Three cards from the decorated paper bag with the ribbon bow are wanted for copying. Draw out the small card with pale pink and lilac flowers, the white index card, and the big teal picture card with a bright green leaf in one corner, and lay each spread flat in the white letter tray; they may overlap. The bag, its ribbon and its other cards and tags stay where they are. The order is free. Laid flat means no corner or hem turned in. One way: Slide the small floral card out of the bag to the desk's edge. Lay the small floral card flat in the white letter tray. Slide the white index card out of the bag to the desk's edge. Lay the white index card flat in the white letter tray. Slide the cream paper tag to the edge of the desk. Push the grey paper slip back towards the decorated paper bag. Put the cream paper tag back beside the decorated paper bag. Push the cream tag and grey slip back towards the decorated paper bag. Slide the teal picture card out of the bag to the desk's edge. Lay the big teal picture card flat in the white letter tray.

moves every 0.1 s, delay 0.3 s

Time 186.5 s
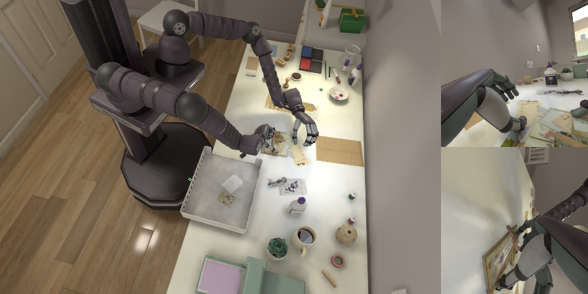C556 R561779444571569513482500598071t515483639i515602640m507535580r491532570l478532563e475665396 L593775438487560421447563557048t514488639i521425641m504425641r488425636l472423621e535702544

Lt501508500
hold
Lt501507499
Lt501506499
Lt501504499
Lt500505499
hold
Lt500506500
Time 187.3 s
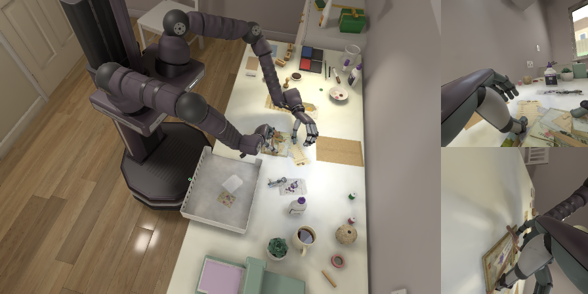C556 R561779444571569513482500598071t515483640i515601641m507535580r491532570l478532563e475665396 L593775438487560421447563557050t516490638i521425641m504425641r488425636l472423621e535702545

Ri502499501 Lt499506500
Ri502499500 Lt499507500
hold
Lt499508500
Lt499510500
Lt498510500
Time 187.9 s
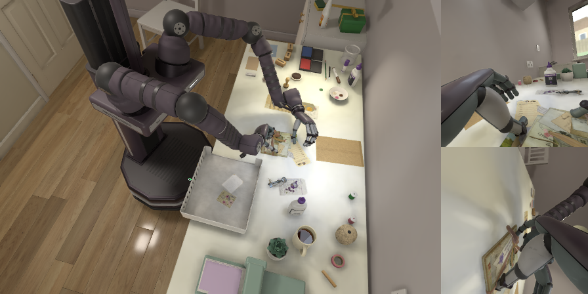C556 R561779444571569513482500598071t515483640i515602640m507535580r491532570l478532563e475665396 L593775438486560421447563557051t516491637i521425641m504425641r488425636l472423621e535702545

Lt498509499
Lt498511500
Ri501498501 Lt498509500
hold
Ri500498501
hold
L502502500
L513501496
Rt504503501 L521501493t498508499
L519501493
Ri501499500 L511501496t493504500
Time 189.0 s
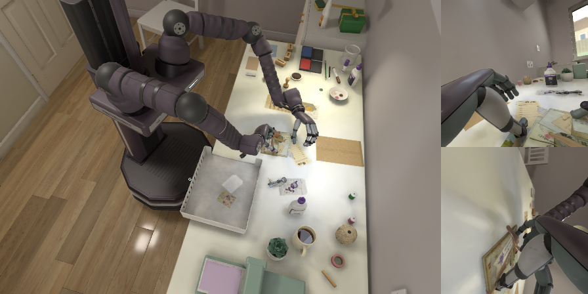C556 R561779444571569513482500598071t515483640i515602641m507535580r491532570l478532563e475665396 L593774438486560421447563557053t516493637i521425641m504425641r488425636l472423621e535701544

Lt492504500
L495501501t491503500e498505505
L478502506e495501523
L466502510t491504499e493498534
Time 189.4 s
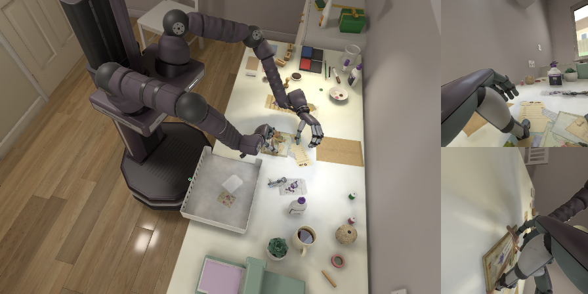C556 R561779444571569513482500598070t515483640i515602641m507535580r491532570l478532563e475665396 L598774436486560421447562557057t519497637i521425641m504425641r488425636l472423621e536702538

L469502509e493498530
L481502505
Ri501498500 Lt500510500
Lt502511500
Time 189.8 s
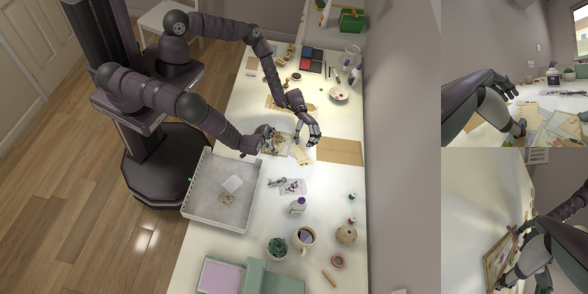C556 R561779444571569513482500598070t515483640i515602641m507535580r491532570l478532563e475665396 L594774437486560421447563557052t512492637i521425641m504425641r488425636l472423621e535702544

Rt504501501i501497500 Lt504511501
Lt505511501
Lt505511501
Rt504501500 Lt505510500
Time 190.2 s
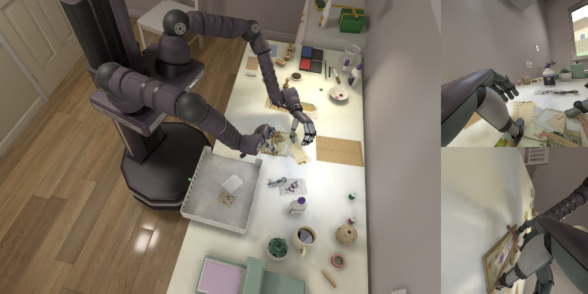C556 R561779444571569513482500598070t515484640i515603640m507535580r491532570l478532563e475665396 L590774439487560421447563557050t509490636i521425641m504425641r488425636l472423621e534701548

Lt505509500
Rt504500500i500497501
Lt504509500
Lt503511500
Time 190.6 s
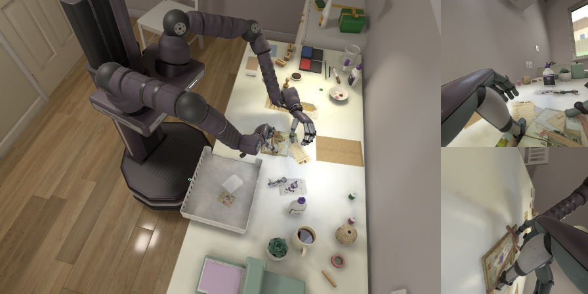C556 R561779444571569513482500598070t515484640i515602640m507535580r491532570l478532563e475665396 L590774439487560421448563557052t513492637i521425641m504425641r488425636l472423621e534701548

Rt504500500 Lt503509500
hold
hold
Rt504499500
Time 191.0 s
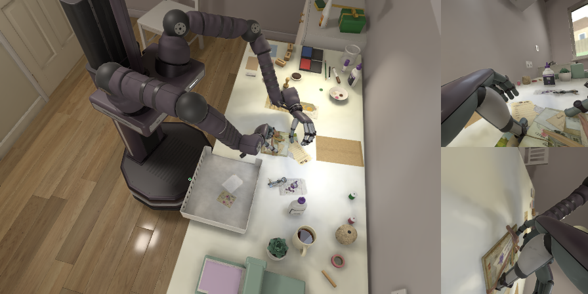C556 R561779444571569513482500598070t515483640i515601640m507535580r491532570l478532563e475665396 L590774439487560421448563557053t516494637i521425641m504425641r488425636l472423621e534701548

hold
hold
Ri500498501 Lt501508500
hold
hold
Lt500508499
Rt505499499
Ri501499500
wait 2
Rt504500501
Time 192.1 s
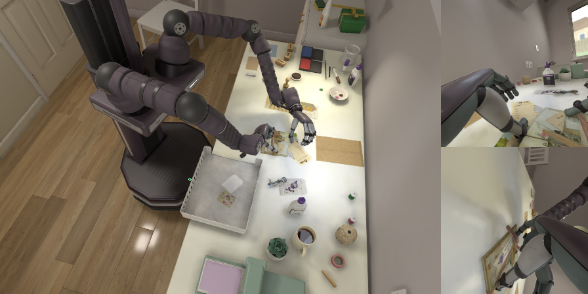C556 R561779444571569513482500598070t515483640i515601641m507535580r491532570l478532563e475665396 L590774439487560421447563557053t516493637i521425641m504425641r488425636l472423621e534701548

Rt504501501 L500501499
L504500498t500508500
L512500493
L520500486500498500500t498506500
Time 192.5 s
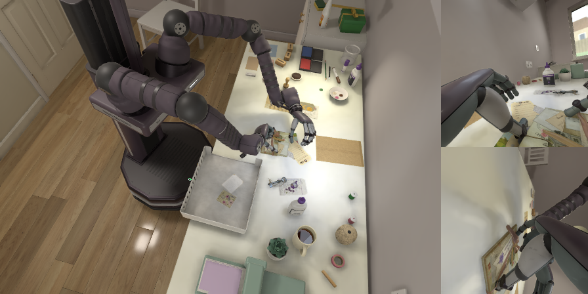C556 R561779444571569514482500598070t515483640i515601641m507535580r491532570l478532563e475665396 L590774439486560421447563557053t515494637i521425641m504425641r488425636l472423621e534701548

Ri501499501 L526501480
L529501477500497499500t494503500
Rt504501500 L525500480500497499500t493502500
L516499487
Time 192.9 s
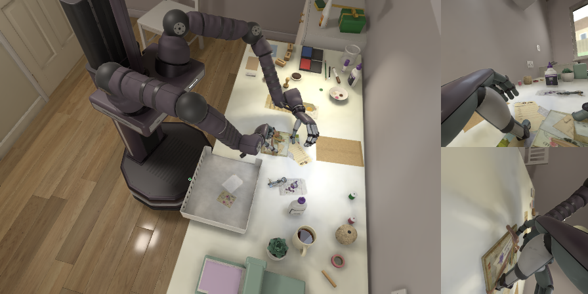C556 R561779444571569513482500598070t515483640i515601641m507535580r491532570l478532563e475665396 L594774436487560421447563557058t519498637i521425641m504425641r488425636l472423621e535702544

L504496492500499499500t493503500
Rt504501501 L493493492500501499500e500499502
L483492488500503499500e501497504
Ri501499500 L475494483500505499500e500498504
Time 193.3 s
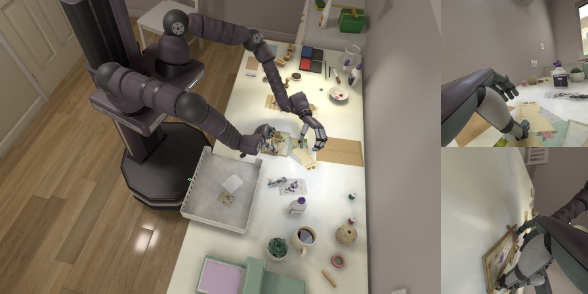C556 R561779444571569513482500598070t515484639i515602641m507535580r491532570l478532563e475665396 L602774431488560421445562556058t517498637i521425641m504425641r488425636l472423621e536704534

Ri502499499 L470497480500506500500t501496501
L467499479500507500500t503492502
L472502482499506500500t503492502
L481507488t502495501
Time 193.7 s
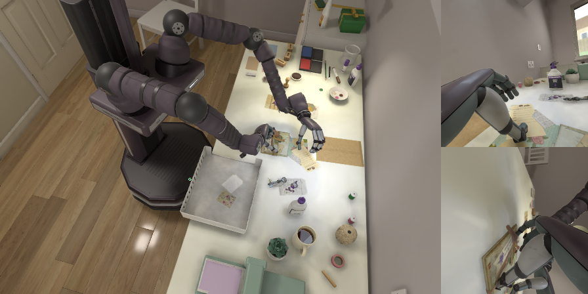C556 R561779444571569513482500598070t515484640i515602641m507535580r491532570l478532563e475665396 L598772427487560421447563557060t511500637i521425641m504425641r488425636l472423621e536703535

L490510494500502500500
hold
Rt504500500i501498501 L496503499
L492501500
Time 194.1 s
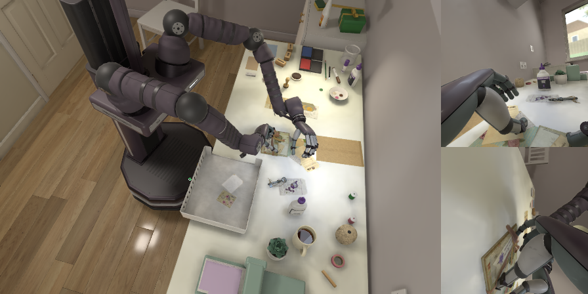C556 R561779444571569513482500598070t515484640i515602640m507535580r491532570l478532563e475665396 L588774422481560422451563560051t515491639i521425641m504425641r488425636l472423621e536703534

L488501500
L486500500t499503501
L487499499
Ri501499501 L491498500t500504501
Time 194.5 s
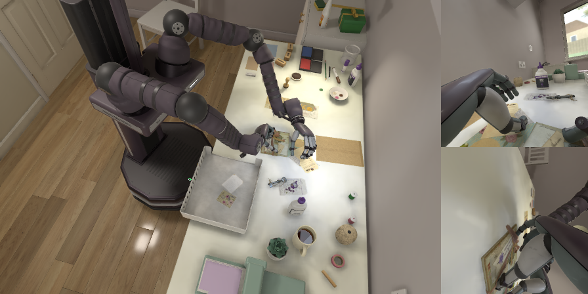C556 R561779444571569513482500598070t515483640i515602640m507535580r491532570l478532563e475665396 L587775421481560423452563561048t516488639i521425641m504425641r488425636l472423621e536704533

L496495500t500505500
Rt503500500 L502489501500499500500
L512487503500498500500t501505500e500497503
L524489506500495500500t501501500e501500498
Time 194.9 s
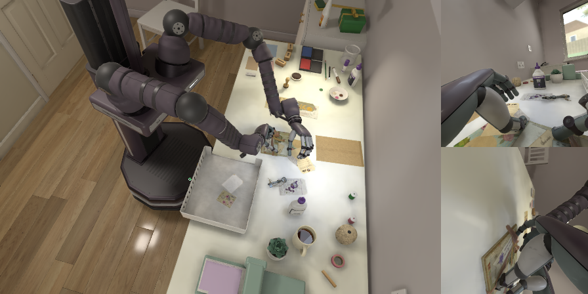C556 R561779444571569513482500598070t515483640i515601641m507535580r491532570l478532563e475665396 L583774421481560423452563561048t514488640i521425641m504425641r488425636l472423621e536703536

L534494508500494500500t500498500
L540497509500493500500
L542497509500492500500
L543497509500492499500t500499500
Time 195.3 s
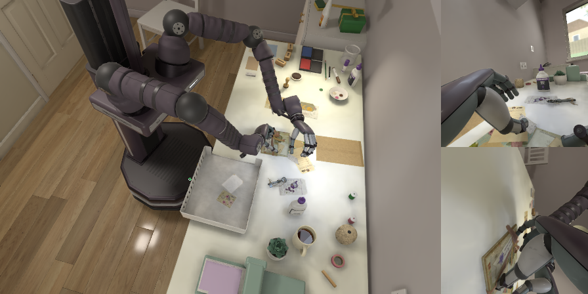C556 R561779444571569513482500598070t515483640i515602641m507535580r491532570l478532563e475665396 L588771422483560422450563560053t515493640i521425641m504425641r488425636l472423621e536702538

Ri501499500 L535497508500493499500
L522498505
hold
hold
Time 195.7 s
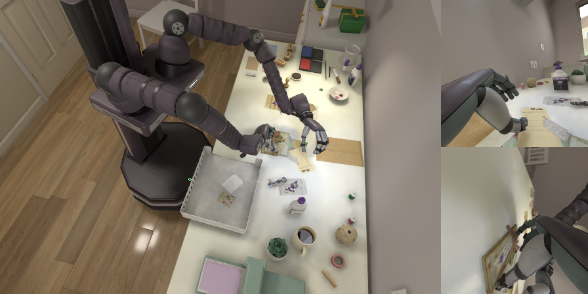C556 R561779444571569513482499598070t515483640i515601641m507535580r491532570l478532563e475665396 L603771425490560421445563555051t515491640i521425641m504425641r488425636l472423621e537703532

hold
hold
L488500492
Rt504501501 L477501484e498504509
L468502477e497506512
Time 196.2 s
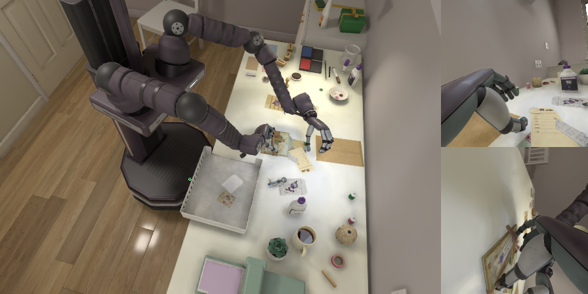C556 R561779444571569513482500598070t515483640i515601641m507535580r491532570l478532563e475665396 L607771426492560421444563554050t515491640i521425641m504425641r488425636l472423621e536704530

Rt504501500 L466502476e496509512
Ri500499500 L467503477e495511510
Rt503500500 L469504479
L478507485
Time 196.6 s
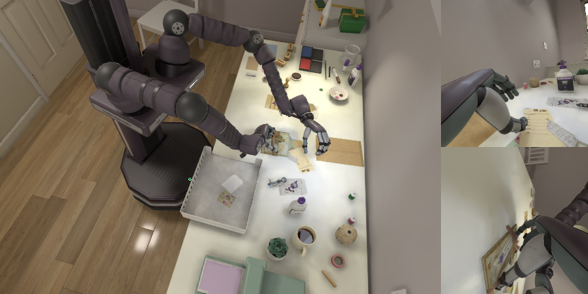C556 R561779444571569513482500598070t515484640i515601641m507535580r491532570l478532563e475665396 L601771422492560421444563553050t515491640i521425641m504425641r488425636l472423621e536704532

Ri501499500 L487509491
Rt504500500 L495508497
Rt504499500
L499501504500501500500
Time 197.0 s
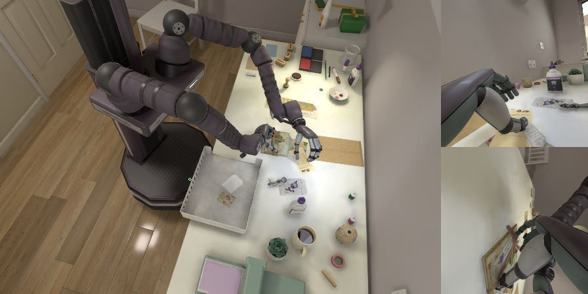C556 R561779444571569513482500598070t515484640i515602640m507535580r491532570l478532563e475665396 L591773415492560421444563553050t515491640i521425641m504425641r488425636l472423621e534708535

L500501507t499502500
L500500510500502500500t499503500
Rt504499499 L498500511500502500500t499504500
L494500510500503500500t498505500
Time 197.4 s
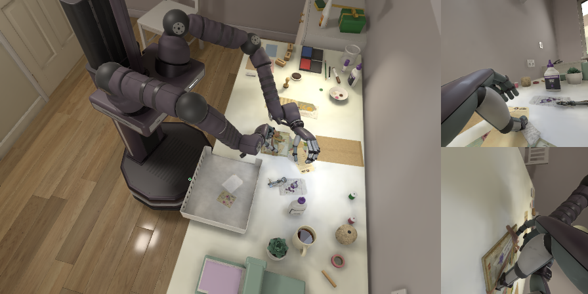C556 R561779444571569513482500598070t515483640i515601640m507535580r491532570l478532563e475665396 L590775415492560421444563554048t516488640i521425641m504425641r488425636l472423621e534709534

L490500508500504500500t498505500
L487500507500505500500t498506500
L486500506500505500500
L485500506500505500500t498506500
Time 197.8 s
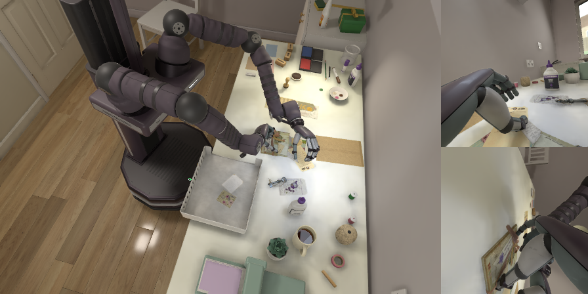C556 R561779444571569513482500598070t515483639i515602640m507535580r491532570l478532563e475665396 L590775418490560421445563555048t516488639i521425641m504425641r488425636l472423621e535707536

Rt504500501 L486500505500504500500
Rt504501501 L490498504500503500500
Ri502500501 L494496502t499506501
Rt504501500i502500501 L498491502t499506501e500497505
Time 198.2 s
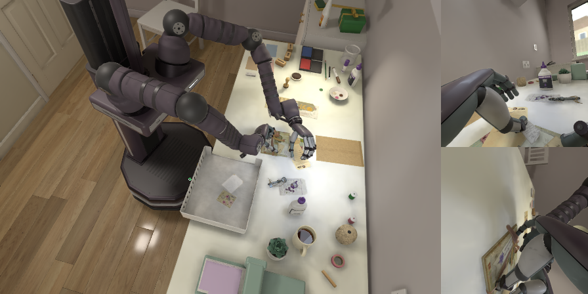C556 R561779444571569513482500598071t515483639i515602640m507535580r491532570l478532563e475665396 L586775420486560421448563557049t515489639i521425641m504425641r488425636l472423621e535705537

L503487503500500500500
L513487508500498500500t500503499
L523490513500496500500t501498499
Rt504501501 L531494517500495500500t501496500
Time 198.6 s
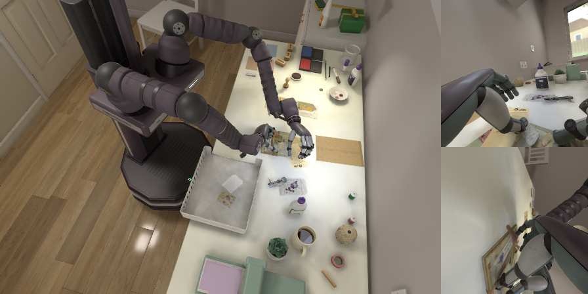C556 R561779444571569513482500598070t515484640i515602641m507535580r491532570l478532563e475665396 L584774421484560422449563559052t514492640i521425641m504425641r488425636l472423621e535704539

Ri501499500 L531496517500495500500
L523497513
hold
hold
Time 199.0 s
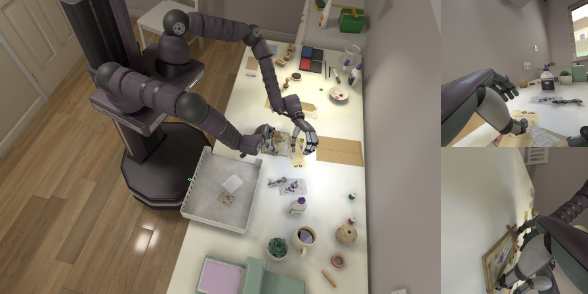C556 R561779444571569513482500598070t515484640i515602641m507535580r491532570l478532563e475665396 L590771425486560421447563557053t514493639i521425641m504425641r488425636l472423621e536702540

hold
Rt504500500
hold
L498500504
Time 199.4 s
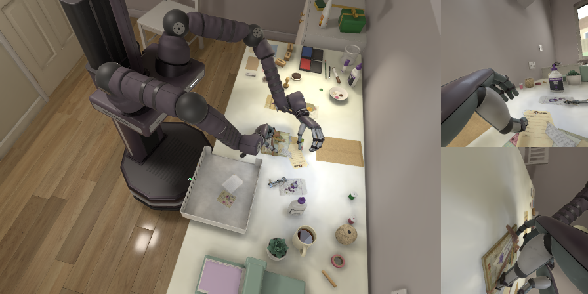C556 R561779444571569513482500598070t515484640i515602641m507535580r491532570l478532563e475665396 L596770428489560421446563556051t515491640i521425641m504425641r488425636l472423621e536701539

Rt503500500 L495502512500501500500
L493505519500502500500
Rt503499500 L492507520500503500500
L494508515e497505506
L496510509
L497509503
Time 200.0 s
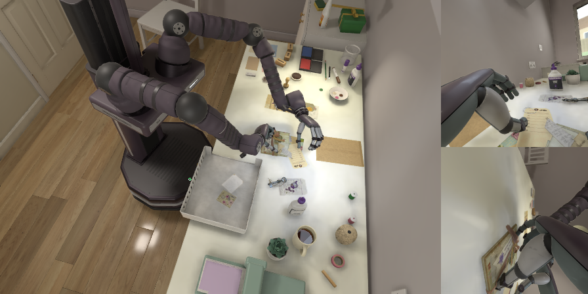C556 R561779444571569513482500598070t515484640i515602641m507535580r491532570l478532563e475665396 L596771431488560421446563556051t515491640i521425641m504425641r488425636l472423621e536701541

hold
L497502499
L493501498
L490500497500501500500
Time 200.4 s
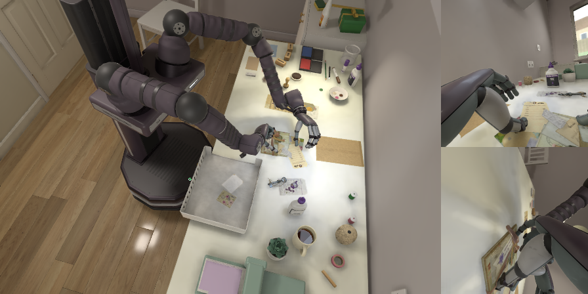C556 R561779444571569513482500598070t515483640i515601641m507535580r491532570l478532563e475665396 L594774435487560421447563557051t515491640i521425641m504425641r488425636l472423621e535702542

L488500497t500503500
Rt504498499 L487500498500502500500t500504500
Ri501500500 L486500499
Rt503498499 L486500500500502500500t501505500
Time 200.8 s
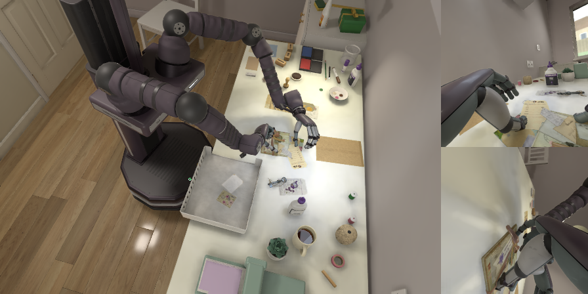C556 R561779444571569513482500598070t515483640i515601641m507535580r491532570l478532563e475665396 L593775435486560421447563557048t515488640i521425641m504425641r488425636l472423621e535703543

L486500500500502500500t501506500
Rt502500500 L488499499
Rt502501500 L491497499t501506500
Rt502502501i501502501 L496494497t502506500
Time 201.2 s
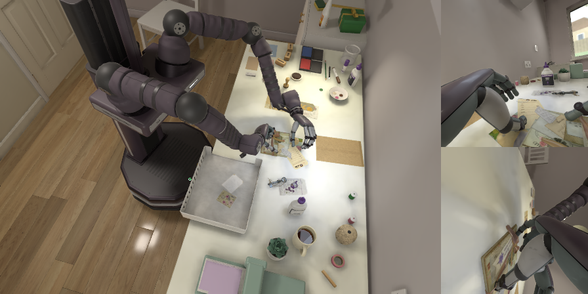C556 R561779444571569513482500598071t516482639i515600641m507535580r491532570l478532563e475665396 L589775435485560422448563558048t514488639i521425641m504425641r488425636l472423621e535702544

Rt502502501i501502500 L499489496
Rt502503501 L507487490500498500500
L517489482500496500500t503503500e502504487
L526493474500493500500t502500500
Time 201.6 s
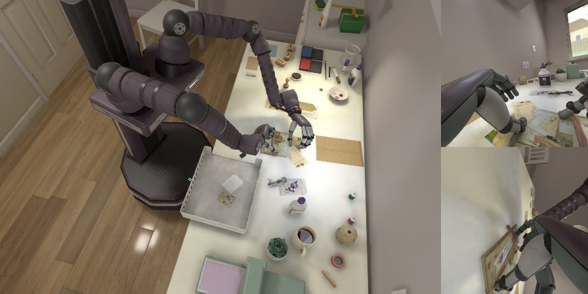C556 R561779444571569513483500598071t516482639i515601641m507535580r491532570l478532563e475665396 L587774435484560422449563559051t513491639i521425641m504425641r488425636l472423621e535701546

Rt502503501 L531496470500492500500t500497500
Ri502501500 L526498474500493500500t499496500
L517498484
hold
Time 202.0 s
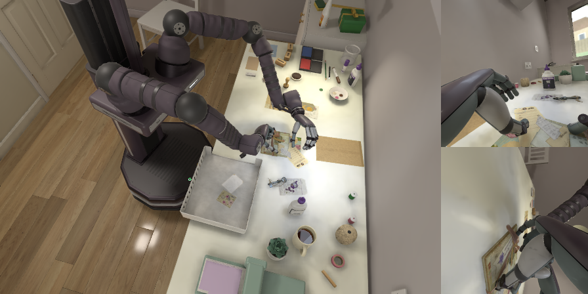C556 R561779443571569513483500598070t515483639i515602640m507535580r491532570l478532563e475665396 L592771430487560421447563557054t516495639i521425641m504425641r488425636l472423621e536701543

Rt503503501
L500499500500499499500
L499499500
hold
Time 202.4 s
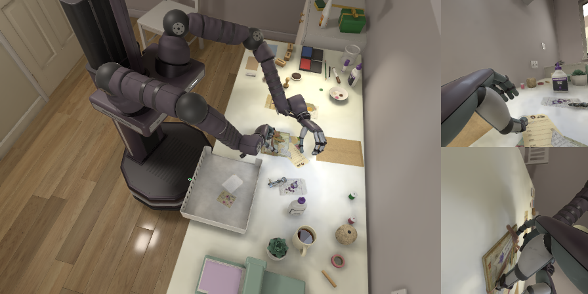C556 R561779443571569513483500598070t515484640i515602640m507535580r491532570l478532563e475665396 L599771423491560421444562554050t516491639i521425641m504425641r488425636l472423621e536703535

hold
Ri502500501 L492501508500503500500
L485502516500506500500
Rt503503502 L480504522500508500500
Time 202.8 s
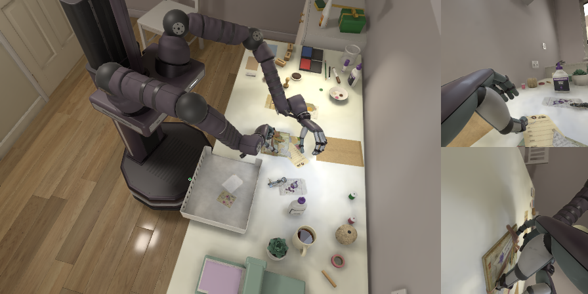C556 R561779443571569513483500598070t515484640i515602640m507535580r491532570l478532563e475665396 L599771423492560421444563553050t516491639i521425641m504425641r488425636l472423621e536704536

L480505521500509500500
L486508515
Rt502502501i501500500 L492510508
Rt500505501i500494500m500500499r500500499l500500499 L496508503e498509498
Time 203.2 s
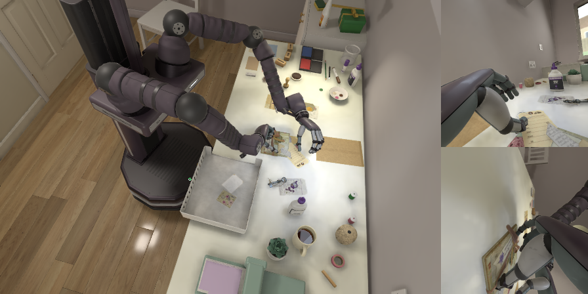C556 R561779443571569513483500598070t515484640i515602641m507535580r491532570l478532563e475665396 L595771427488560421446563556050t516491639i521425641m504425641r488425636l472423621e536702538

Rt500511503i500488501m500500496r500500496l500500497
Rt501516503i501483501 L496501502
Rt502512502i501487501m500500496r500500496l500501497 L493500503t499501501
Rt502504500i501494500m500500496r500501496l500501497 L490499505
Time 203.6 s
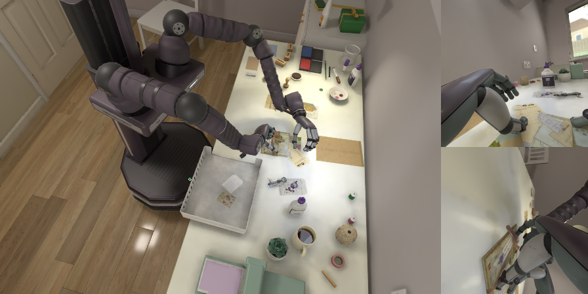C556 R561779444571569513483500598069t514484640i515601641m507535580r491532570l478532562e475665396 L592774431484560422449563559050t516490639i521425641m504425641r488425636l472423621e536702539

Rt503500499i501498500m500500496l500501497 L489499506t499504501
Rt503499499m500500496r500501497l500501497 L488499506
Rt503499499i501500500m500500496r500501497l500501497 L490499506
Rt502499499m500501499r500501499l500501499 L492498504t500505500
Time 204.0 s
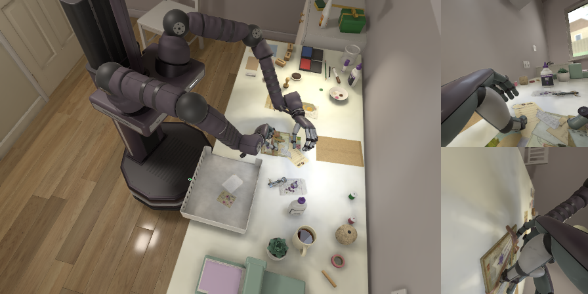C556 R561779444571569513482499598054t512495642i514592642m507535574r491533564l478533558e475665396 L590775432484560422449563559047t515488640i521425641m504425641r488425636l472423621e535702541

Rt502498499m500500502r500500501l500500501 L495496502t500506500
Rm500500504r500499503l500499503 L499491499
Ri501500500m500499504r500499504l500499503 L502486496
Rm500500503l500499503 L511487490500498500500
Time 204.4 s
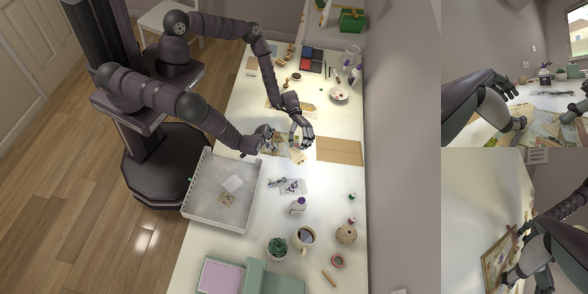C556 R561779444571569513482499598055t513494641i514592641m507536569r491534561l477534555e475665396 L587775434484560422449563559048t515488640i521425641m504425641r488425636l472423621e535701545

Rm500500503r500500503 L520491484500496500500t500498500
Rl500499502 L527495479500495500500e503510475
Rm500500502r500500502 L527497478500495500500
L519498484500496500500t500499500
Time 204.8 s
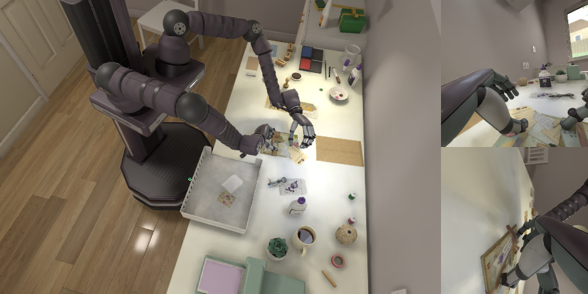C556 R561779444571569513482499598055t513493640i514592641m507535574r491533565l478533558e475665396 L588771433484560422449563559053t515494640i521425641m504425641r488425636l472423621e535699545

Rl500500501 L510498491
Ri501501500m500500501 L503499497
Rr500499501
hold
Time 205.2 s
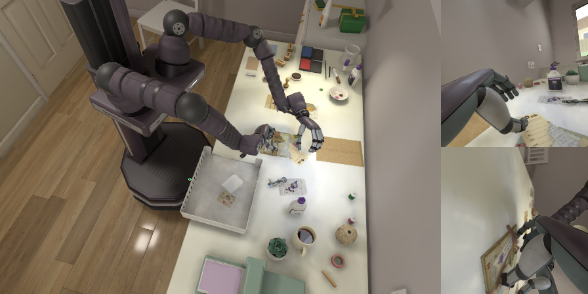C556 R561779444571569513482499598056t513493640i514592641m507535577r491533567l478532560e475665396 L597770426488560421446563556051t515491640i521425641m504425641r488425636l472423621e536702537

hold
L497502501
Rt502495500i501503500m500500501r500500501l500500501 L495506502500501500500
Rt502491500i501507500m500500502 L495508502
Rt502491500i501508500r500500501l500500501 L497508501
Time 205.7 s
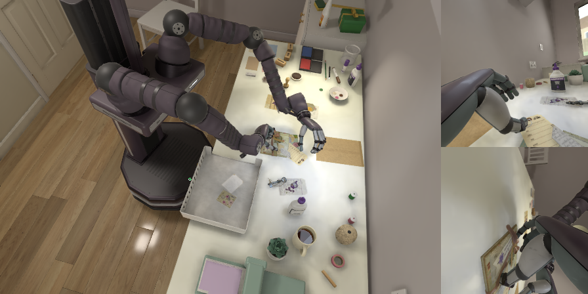C556 R561779444571569513482499598056t513493640i514592641m507535578r491532569l478532561e475665396 L598770426489560421445563556051t515491640i521425641m504425641r488425636l472423621e536702536

Rt503492499i502509500r500500501 L498507500500501499500
Ri502508499 L498506500
Rt504495498i502508499
L498502501500500500500
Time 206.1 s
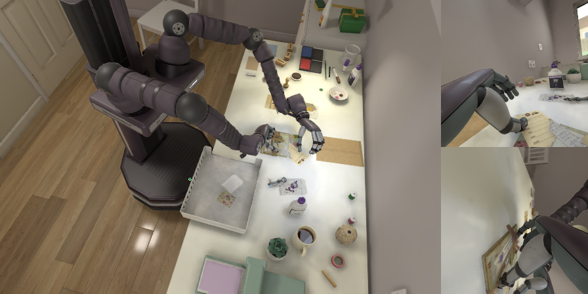C556 R561779444571569513482499598065t513486641i514596641m507535580r491532570l478532562e475665396 L597773426488560421446563556051t515491640i521425641m504425641r488425636l472423621e536704536

Rt504497499 L495501503
L492501506500501500500
Rt504499500 L490500508
Ri502504500 L489499509
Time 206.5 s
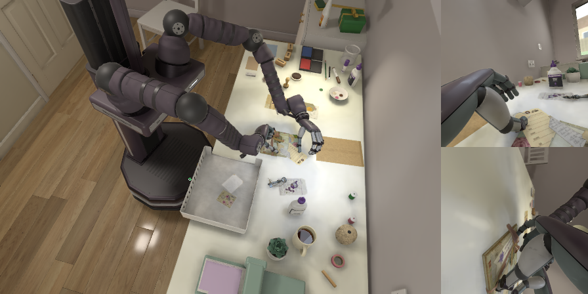C556 R561779444571569513482499598071t514482639i514601640m507535580r491532570l478532562e475665396 L597774426488560421447563556049t515489640i521425641m504425641r488425636l472423621e536705535

Rt504499500 L489499509500501500500t500504500
Ri502504500 L489499510t500505500
Rt503499500 Lt500506500
Rt503500500
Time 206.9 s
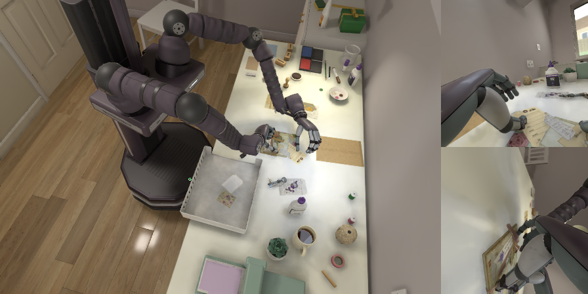C556 R561779444571569513482500598071t515482639i515601641m507535580r491532570l478532562e475665396 L594775429487560421447563557047t515487640i521425641m504425641r488425636l472423621e536704538

Lt501507500
hold
L498500500t501507500
Ri502503499
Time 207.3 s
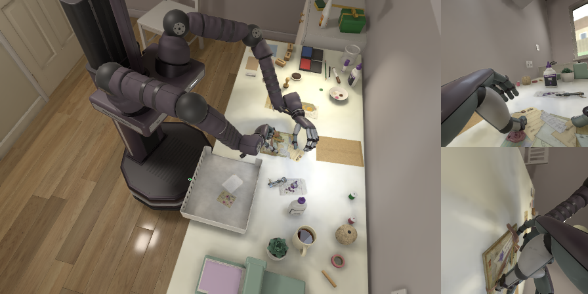C556 R561779443571569513482500598071t515483639i515602641m507535580r491532570l478532562e475665396 L592775431487560421447563557049t514489639i521425641m504425641r488425636l472423621e535703541

L497500502t501507500
Ri502502499 L494500505500499500500
Ri502502500 L491500508500498500500t501507500
Rt503500500 L489500509500497500500e494504519
L489500509500497500500t501506500e493505519
Ri501501500 L489500509500497500500
Ri501501501 L490499508t501505499
